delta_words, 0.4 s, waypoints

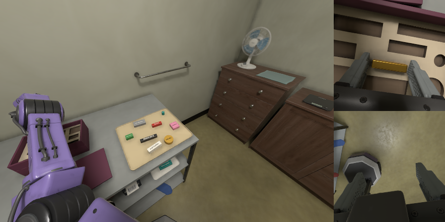R 606 294 127, 0 100 0, 92 0 -40, 94. L -621 507 364, 18 93 -33, -87 0 -49, 70. Base. Camera 597, 0 64 76, 100 0 0

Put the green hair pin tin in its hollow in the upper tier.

R right 0 L right 2 up 20 tipaway 0 B500500500
